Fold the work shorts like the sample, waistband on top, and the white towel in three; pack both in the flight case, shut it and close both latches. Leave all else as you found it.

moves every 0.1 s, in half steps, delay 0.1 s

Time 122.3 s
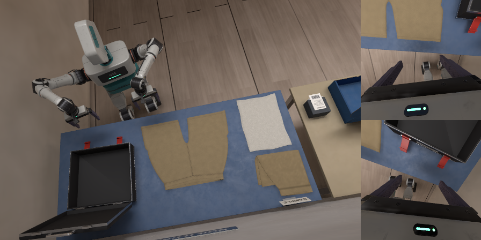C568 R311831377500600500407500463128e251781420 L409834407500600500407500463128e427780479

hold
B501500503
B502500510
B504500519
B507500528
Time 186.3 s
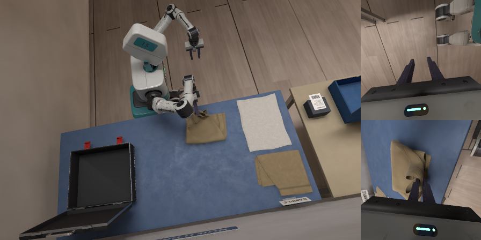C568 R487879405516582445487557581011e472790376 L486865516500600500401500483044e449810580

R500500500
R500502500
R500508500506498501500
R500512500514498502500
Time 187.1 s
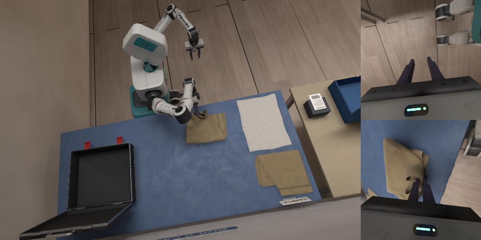C568 R487883406515589456485546588011e468794366 L486865516500600500401500483044e449810580

R499508510516500502500
R498508514516500502512
R498506514514500502500
R498506516514500502510
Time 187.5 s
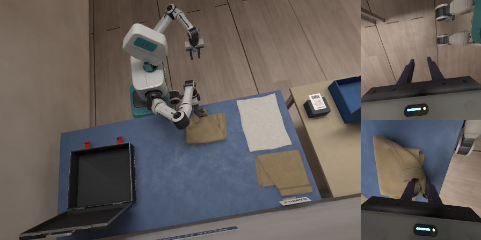C568 R487884408513594467484535592037e466797360 L486865516500600500401500483044e449810580

R498504516514500502500
R496504517515500504511
R496504519517500504500e491522477
R496504519516500502500e492522481
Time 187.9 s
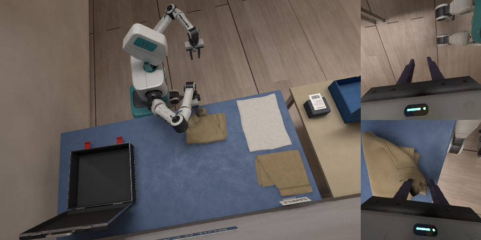C568 R486885412510597478484524596058e463801355 L486865516500600500401500483044e449810580

R496506519512500502500e494512485
R497504521512500502500e497510494
R497504523512500502500e499510494
R495504523510500503503e501508496
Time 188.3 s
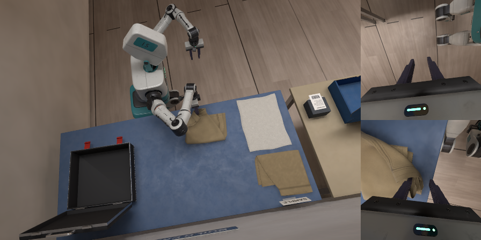C568 R486886417509599488483513598058e463803353 L486865516500600500401500483044e449810580

R495502525510500503503
R495502527512500500503
R495502527512500500500
R494500529510500503500
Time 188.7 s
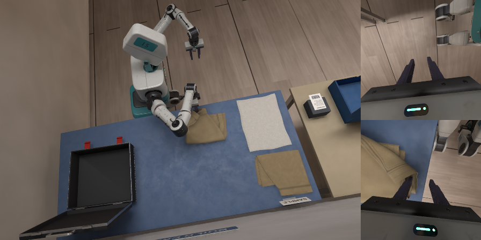C568 R485887422508600497483505598061e463804353 L486865516500600500401500483044e449810580

R494500531510500503500
R496500531508500501500
R495500525508500501500
R496496519508500501500
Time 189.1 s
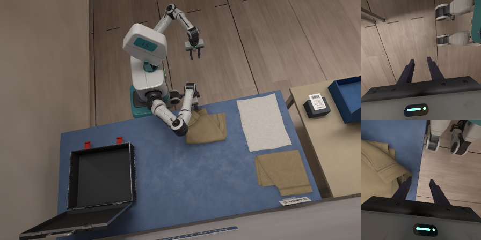C568 R484887429507600503483498599061e464804355 L486865516500600500401500483044e449810580

R497490510
R499480506502500502500
R499468506e496494500
R499458504e494490501
